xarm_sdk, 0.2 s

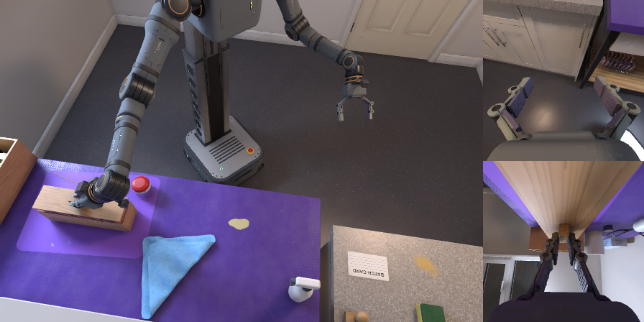R 348 -766 138, -52 -51 -68, 71 -71 -2, 15. L 614 232 66, 72 -44 -54, -51 -86 2, 106. Camera 924 -610 1011, -39 33 -86, 60 80 3
right.set_servo_cartesian([347.8, -765.7, 137.8, -178.7, 46.8, 45.9])
right.set_gripper_position(122)
left.set_servo_cartesian([614.0, 232.0, 65.7, 177.6, -57.4, -28.9])
left.set_gripper_position(850)

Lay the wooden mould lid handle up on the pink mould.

right.set_servo_cartesian([345.9, -766.6, 130.0, -179.6, 47.0, 45.5])
right.set_gripper_position(1)
left.set_servo_cartesian([614.0, 232.2, 65.7, 177.6, -57.5, -28.9])
